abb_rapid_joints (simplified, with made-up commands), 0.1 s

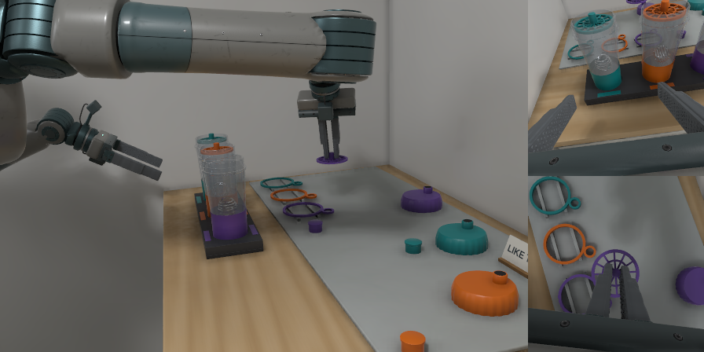R joints 68 74 -73 97 -105 64 18, 645 -534 150, 41 4 -91, 11 -99 1, 12. L joints 40 26 -65 124 29 -55 23, 528 -105 132, 43 -75 -50, -87 -50 0, 128. Torso joints 793. Base. Camera -540 -792 427, 90 34 -26, 33 -94 -7
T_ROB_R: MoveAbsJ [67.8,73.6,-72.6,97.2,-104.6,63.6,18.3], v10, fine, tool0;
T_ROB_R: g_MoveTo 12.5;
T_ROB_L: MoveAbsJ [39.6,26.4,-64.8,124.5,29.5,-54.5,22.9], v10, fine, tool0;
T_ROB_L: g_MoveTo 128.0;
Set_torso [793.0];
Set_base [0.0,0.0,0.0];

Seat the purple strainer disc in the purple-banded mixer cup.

T_ROB_R: MoveAbsJ [68.2,81.0,-70.7,111.4,-99.3,65.6,12.7], v600, fine, tool0;
T_ROB_R: g_MoveTo 0.5;
T_ROB_L: MoveAbsJ [39.6,26.4,-64.8,124.5,29.4,-54.6,22.9], v10, fine, tool0;
